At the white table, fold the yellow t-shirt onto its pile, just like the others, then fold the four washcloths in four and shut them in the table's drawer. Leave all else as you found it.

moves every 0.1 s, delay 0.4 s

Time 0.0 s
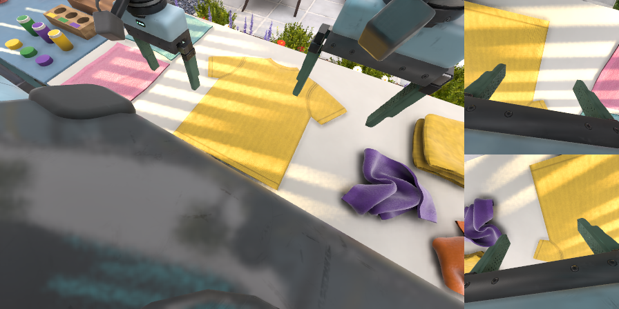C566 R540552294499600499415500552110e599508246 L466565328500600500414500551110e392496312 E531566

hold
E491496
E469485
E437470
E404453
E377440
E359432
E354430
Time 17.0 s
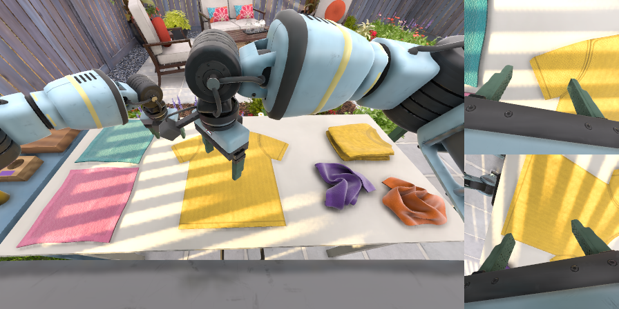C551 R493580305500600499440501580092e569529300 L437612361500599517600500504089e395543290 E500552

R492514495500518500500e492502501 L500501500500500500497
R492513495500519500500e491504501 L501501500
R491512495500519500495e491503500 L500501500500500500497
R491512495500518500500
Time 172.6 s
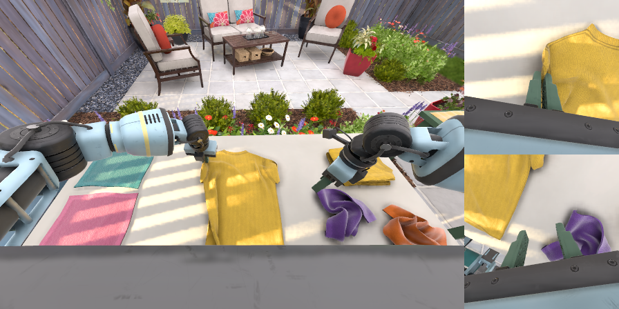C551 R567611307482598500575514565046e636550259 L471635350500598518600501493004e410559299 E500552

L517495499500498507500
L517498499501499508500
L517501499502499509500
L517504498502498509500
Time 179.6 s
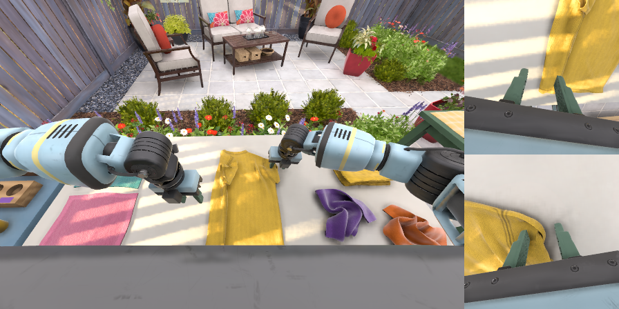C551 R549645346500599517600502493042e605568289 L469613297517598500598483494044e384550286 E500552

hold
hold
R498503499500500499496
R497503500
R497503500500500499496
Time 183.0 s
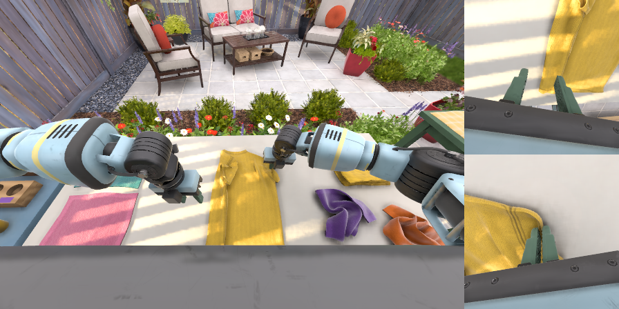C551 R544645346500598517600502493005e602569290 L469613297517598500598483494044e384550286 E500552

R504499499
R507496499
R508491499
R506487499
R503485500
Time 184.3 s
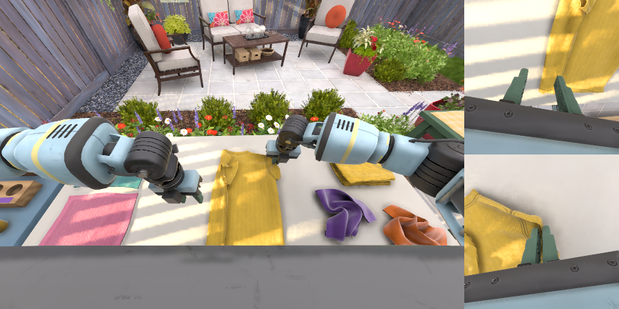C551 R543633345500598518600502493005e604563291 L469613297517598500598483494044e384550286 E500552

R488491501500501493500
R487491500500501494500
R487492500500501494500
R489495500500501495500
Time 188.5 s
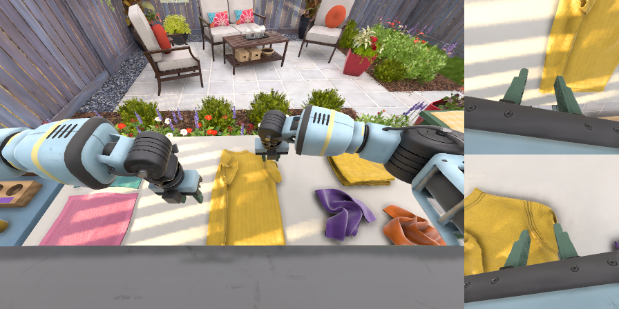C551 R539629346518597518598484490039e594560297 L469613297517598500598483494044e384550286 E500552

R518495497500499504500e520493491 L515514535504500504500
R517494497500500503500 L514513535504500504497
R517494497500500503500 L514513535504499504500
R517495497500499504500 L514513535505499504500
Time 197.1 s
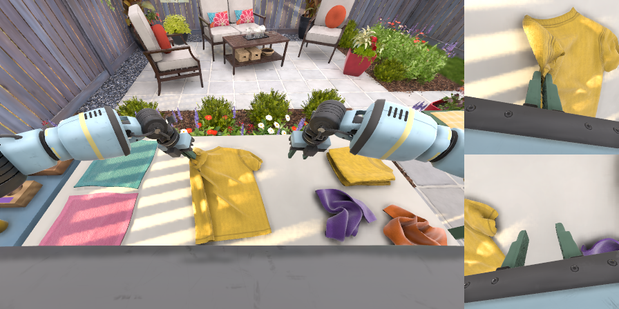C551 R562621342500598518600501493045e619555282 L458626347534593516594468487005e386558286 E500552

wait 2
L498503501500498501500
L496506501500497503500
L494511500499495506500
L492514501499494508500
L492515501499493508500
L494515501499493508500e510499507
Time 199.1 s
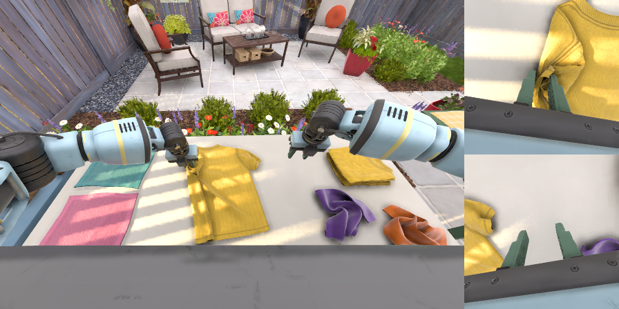C551 R562621342500598518600501493045e619555282 L451642347500598517599498511028e396561292 E500552

L500482499
L500477498
L498476498
L496477498500500499500
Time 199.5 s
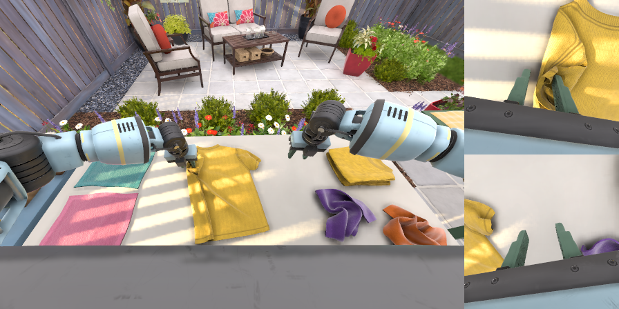C551 R562621342500598518600501493045e619555282 L450641347500598518599498511039e395560291 E500552

L490477496499501498500
L482477494500501497500
L475476492500501496500e473486482
L471478491500501496500e472485479
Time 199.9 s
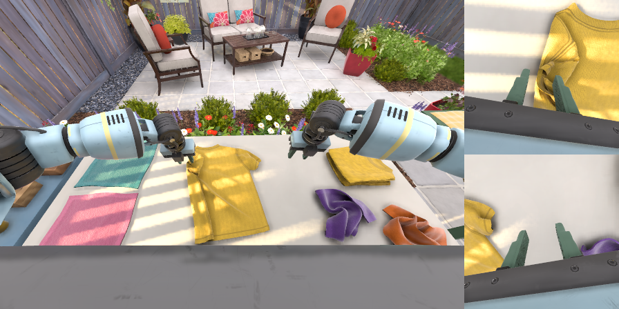C551 R562621342500598518600501493045e618555282 L450631347500598518599498511038e391555290 E500552

L473481493500500497500e477490480
L480487495499500498500
L489494497
L497498499
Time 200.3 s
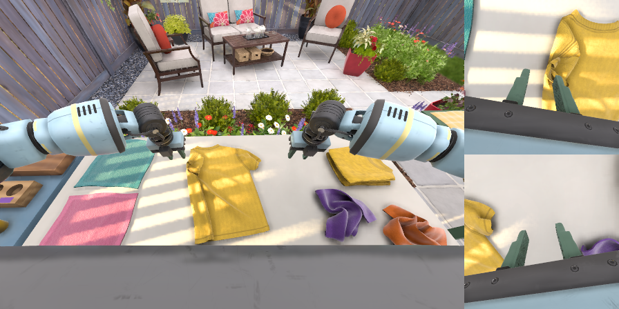C551 R562621342500598518600501493045e619555282 L441620344506598518599493509038e380549283 E500552

L500499500500500500500
hold
L501501500
L507504500
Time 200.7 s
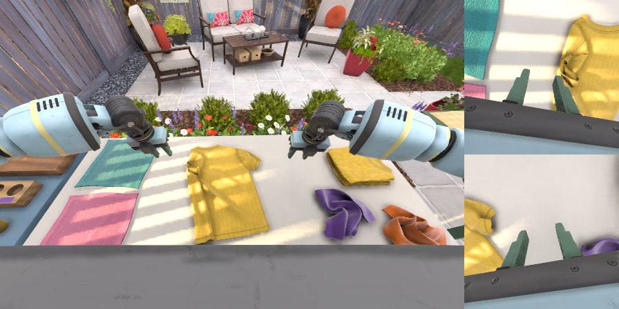C551 R562621342500598518600501493045e619555282 L434616342508598517599490509038e376548279 E500552

L514508501500499501503
L522513501500498502500
L527516501500497502500
L528517500500497502500
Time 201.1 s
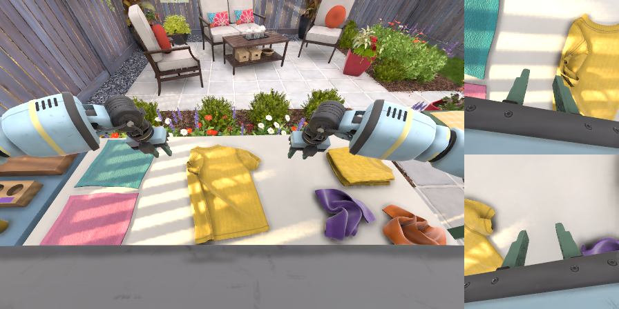C551 R562621342500598518600501493045e619555282 L435616342508598517599490509038e377548280 E500552

L525516500500497503500
L520516500500497503500
L515515500500497502500e516505511
L509515500
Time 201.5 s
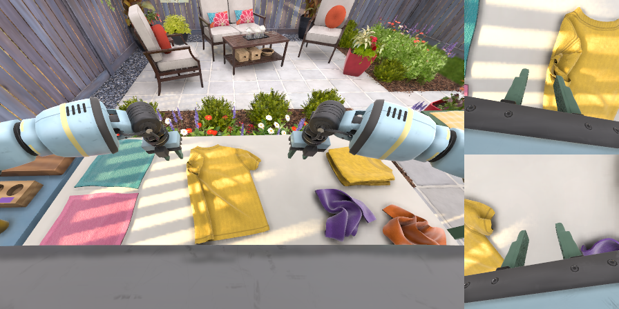C551 R562621342500598518600501493045e618555282 L446623342505598517599493513041e385552286 E500552

L505513501501499501500
L503513500
L503513500
L502513500
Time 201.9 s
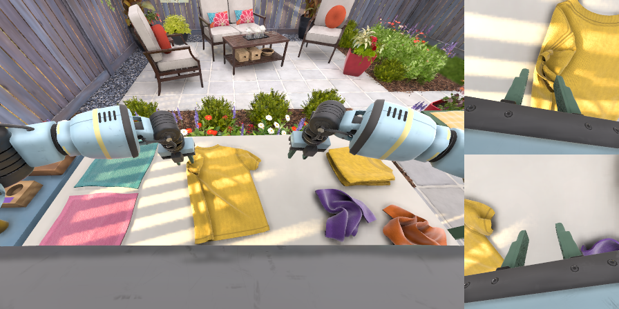C552 R562621342500598518600501493045e618555282 L453629342501599517599496517041e392554291 E500552

L502512499
L501511500
L501511500
L500509500
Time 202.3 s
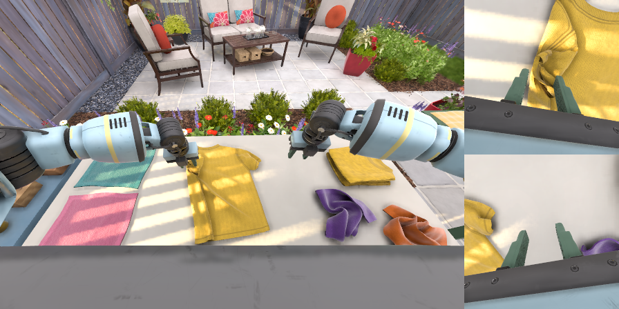C551 R562621342500598518600501493045e619555282 L454635342500598517598497517041e394557291 E500552

L500506500
hold
hold
hold
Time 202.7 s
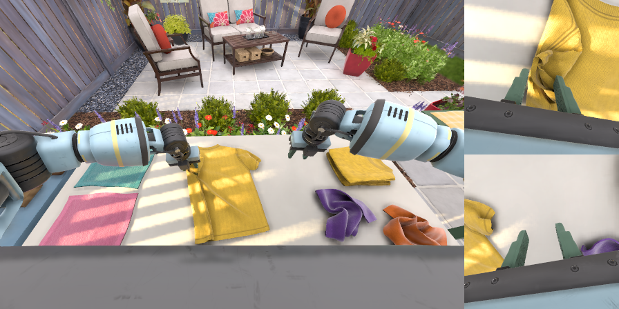C551 R562621342500598518600501493045e619555282 L454640342500598518598497517041e395560291 E500552

L501500500500500500496
L502500500
L502500500500500500496
L502500500500500500496
hold
L501500501500500500496
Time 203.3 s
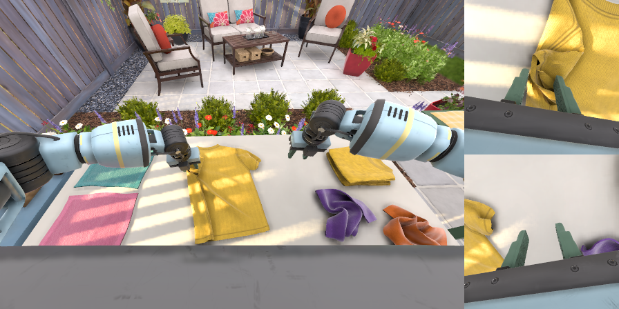C551 R562621342500598518600501493045e619555282 L454640342500598518598497517037e395560292 E500552

L501500501
L502500500500500500496
hold
L500500500500500500496
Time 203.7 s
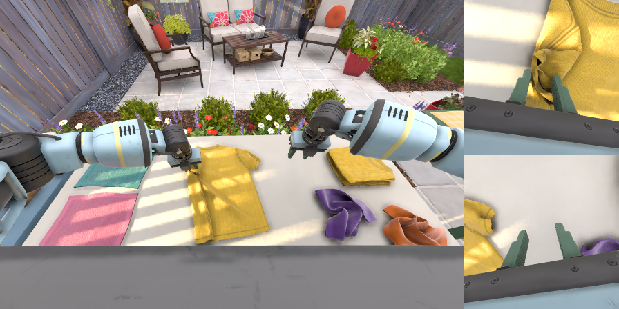C551 R562621342500598518600501493045e619555282 L455640342500598518598497517029e396560292 E500552

hold
L500500500500500500496
hold
L500500500500500500496
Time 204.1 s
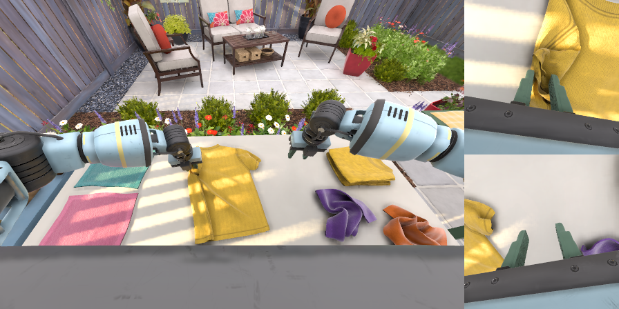C551 R562621342500598518600501493045e619555282 L456640342500598518598497517021e396561292 E500552

hold
L500500500500500500496
hold
L500500500500500500497
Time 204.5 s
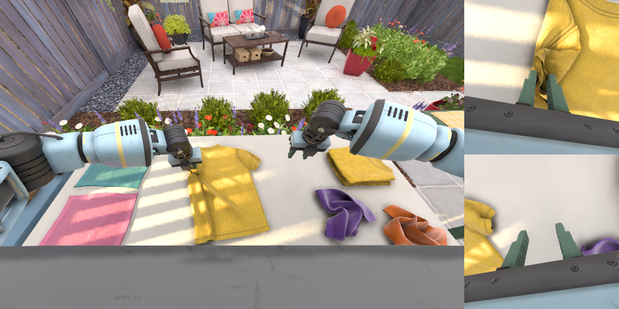C551 R562621342500598518600501493045e619555282 L456640342500598518598497517014e396561292 E500552

hold
L500500500500500500497
hold
hold
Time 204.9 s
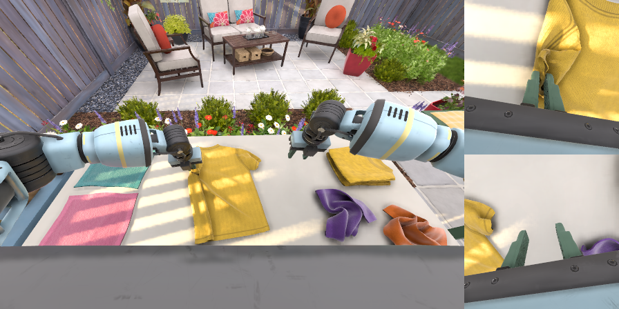C551 R562621342500598518600501493045e619555282 L456640342500598518598497517005e396561292 E500552

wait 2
L500500500500500500505
hold
L500500500500500500505
hold
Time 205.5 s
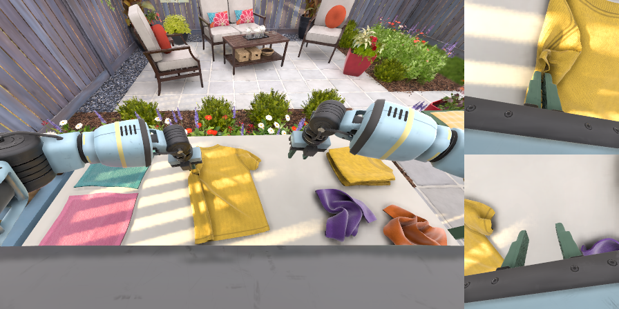C551 R562621342500598518600501493045e619555282 L456640342500598518598497517004e396561292 E500552

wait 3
L501498500
L502495500
L504492500
L505490500
L505489500
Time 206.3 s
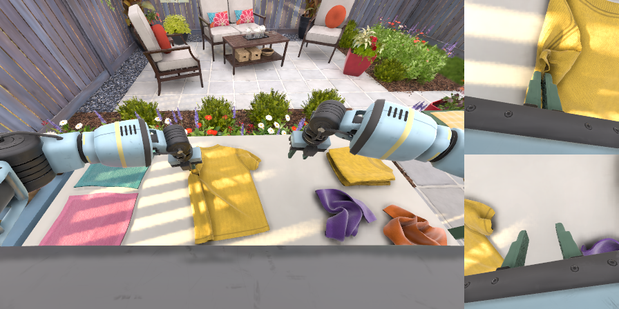C551 R562621342500598518600501493045e619555282 L456640342500598518598497517005e396560292 E500552

L505489500
L504491500
L503494500
hold
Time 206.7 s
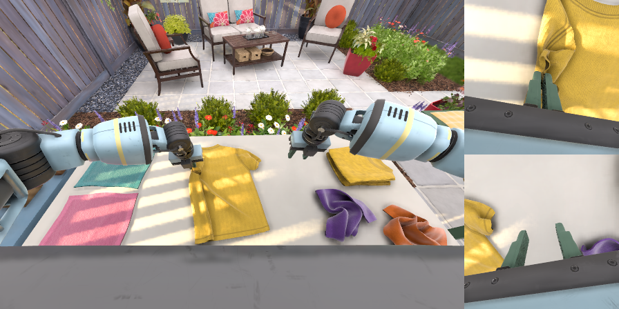C551 R562621342500598518600501493045e619555282 L458636342500598518598497517005e396559293 E500552

hold
hold
hold
hold
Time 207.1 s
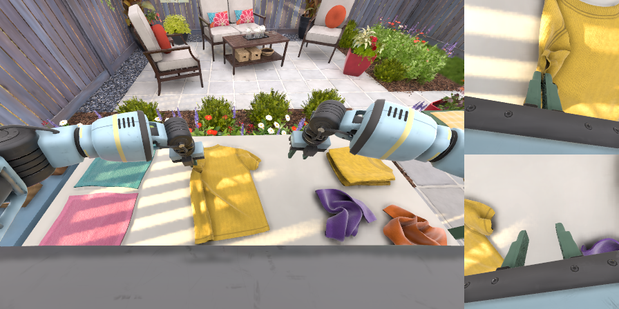C551 R562621342500598518600501493045e619555282 L459633342500598518598497517005e397558293 E500552

hold
L502501501500499502500
L504502501500499504500e511498506
L507504501500499506500e518497509
L509505501500499508500
L510506501500498510500
L509506501500498509500
L508504501500499507500
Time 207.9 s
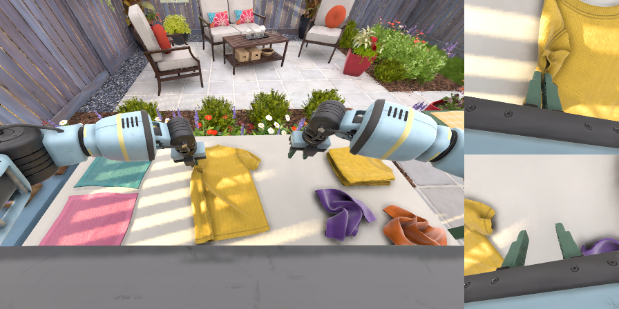C551 R562621342500598518600501493045e619555282 L460634343496598517598501518005e401557295 E500552

L505503500500499505500
hold
L501501500500500501500
hold
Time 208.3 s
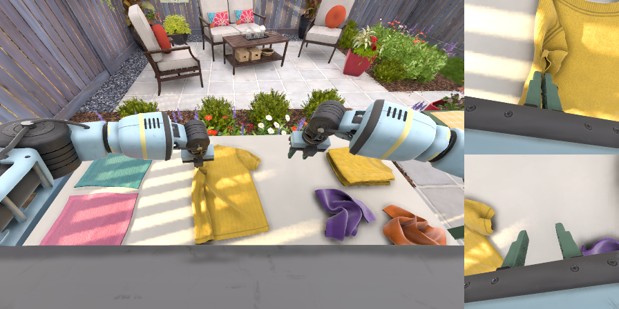C551 R562621342500598518600501493045e618555282 L464636343483597517597514521005e411558299 E500552

hold
hold
hold
hold
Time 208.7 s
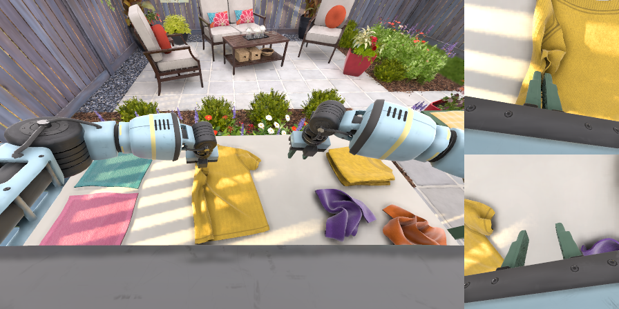C551 R562621342500598518600501493045e619555282 L465637343479596517596518521005e413558300 E500552

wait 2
L496500500500500499500
L492500499500500498500
L489501499500501496500
L489502499500501496500
L490506499500500500500
L492509500500499505510
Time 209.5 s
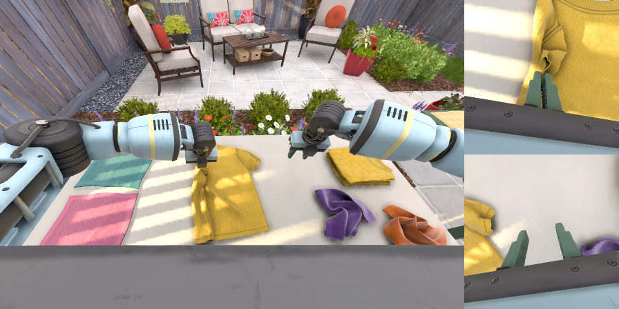C551 R562621342500598518600501493045e618555282 L463637343480597517596516521005e411558299 E500552

L495508500500499507503
L497505500500499507503
hold
L500501500500500501518
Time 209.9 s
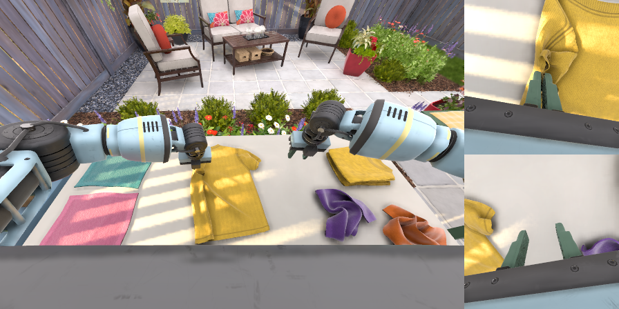C551 R562621342500598518600501493045e619555282 L459640343480597517596516521014e408559298 E500552

L501500500
L502499500500500500505
L503498500500500498500
L503496501500500496503
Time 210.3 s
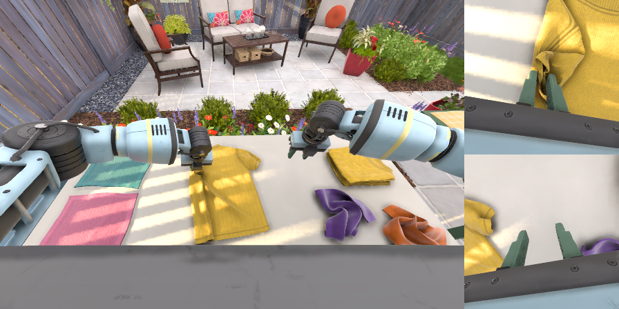C551 R562621342500598518600501493045e618555282 L458641343474595516595522521028e411560299 E500552

L503492500500501494500
L503488500500501493503
L503485500500501493500
L503484500500501493500
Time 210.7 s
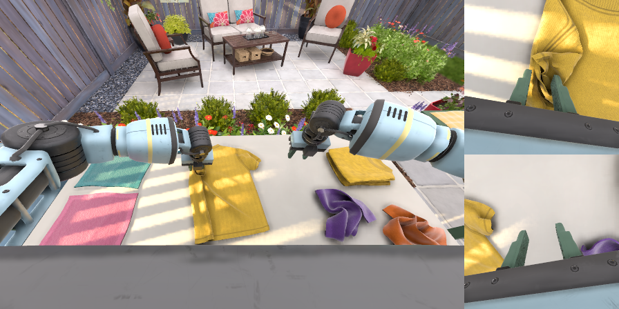C551 R562621342500598518600501493045e618555282 L459640343477596516596519521036e410559299 E500552

L503485500500501494500
R499501500 L501488499500501496500
R495502502500499500500 L497491493499501497500
R489505504500497500500 L491493486498500497503
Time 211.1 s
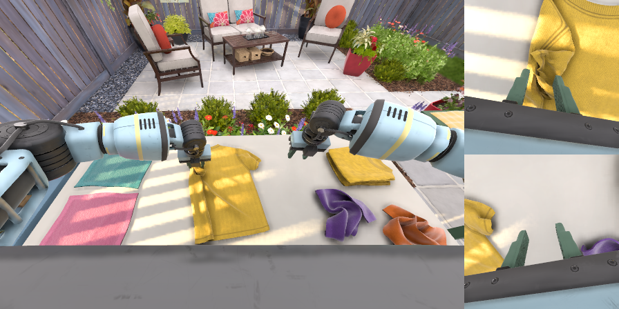C551 R562621342500598518600501493045e618555282 L461634343487598517598509520039e404557297 E500552

R482508506500495499500 L485492477497500496500e474493488
R477510508500494499500 L480490470496500495500e467492483
R475510510500494499500 L478489467496499494500e465493478
R476510510500494499500 L479489467496499494500
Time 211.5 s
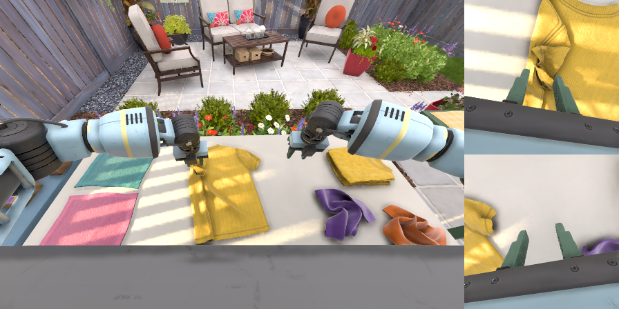C551 R559622343500598518600501495045e617556283 L459630340493598516598504519042e399555295 E500552

R476510510500494499500 L480489467496500494500
R476512509500494499500 L479490466495500495500
R475511509500494499500 L478488467496500495500
R475511509500494499500 L479488467496500494503
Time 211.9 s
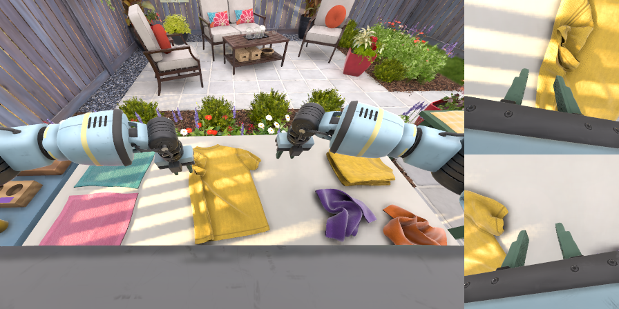C551 R549626347500598517600499504045e608558290 L451625326501599511598496520042e384552286 E500552

R476511509501494499500 L479489467495500494500
R477510509501495499500 L480490468495500495500
R481508508500496499500 L484491474497500496500
R486506505500497500500 L488493482498500497500
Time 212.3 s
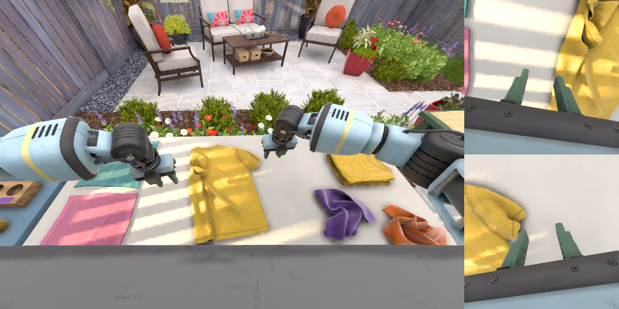C551 R539631351500599517599498513045e597562295 L442620311510599505597489520042e370550272 E500552

R493503502500498500500 L494497491498500498500
R498501501
R500500501 L500500500
hold
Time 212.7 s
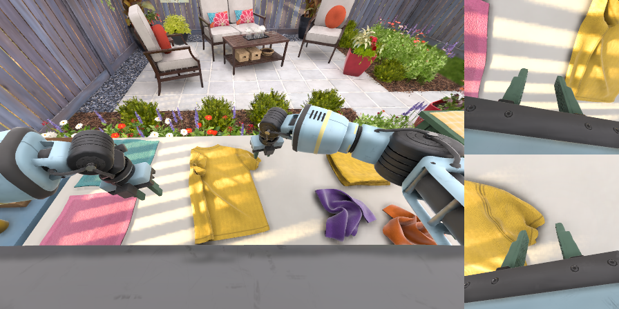C551 R530635354500599517598497520045e589564298 L435616300517599501596484521045e362549259 E500552

hold
hold
L511500499500500501500
L524500499e512499523
L537501498500500502500e519501534
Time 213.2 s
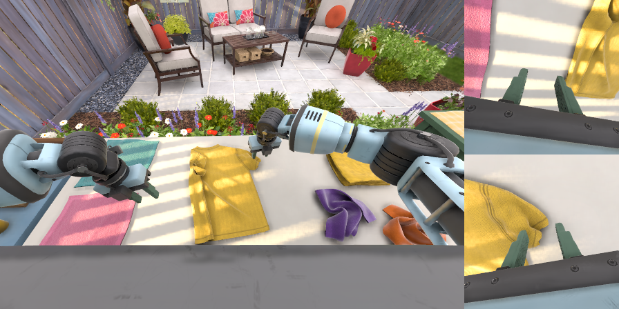C551 R530635354500599517598497520045e588564298 L434616299517598500596483521045e361548258 E500552

L545501497e530503542
R500500501 L548501496500500502500
L547501495500500503500
R500500501 L546502495500500503500
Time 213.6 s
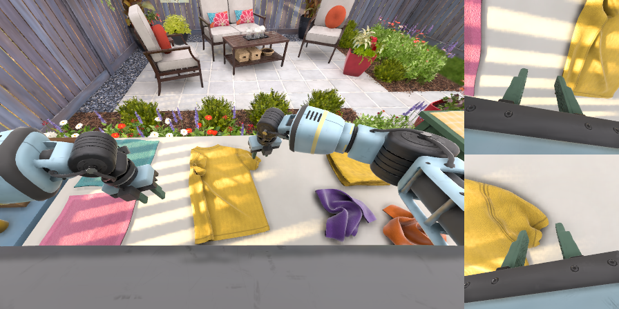C551 R530635354500599517598497520045e588564298 L444616299516599500597485521045e367548267 E500552

R500500502 L545503495500500502500
L543503495500500502500e544504530
R499501501 L542503494500500502500e545502527
L541503494501500502500
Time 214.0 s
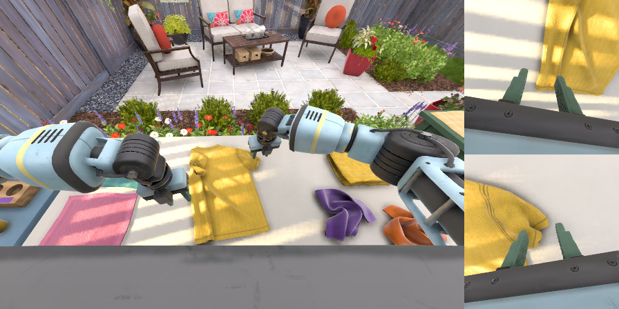C551 R530635355500599517598497520045e588564298 L464616297511599500597489521045e383551285 E500552

R500501501 L540505494500500502500
R500500502 L538505494500500503500
R499501502 L537505494
R499501502 L536505494500500502500
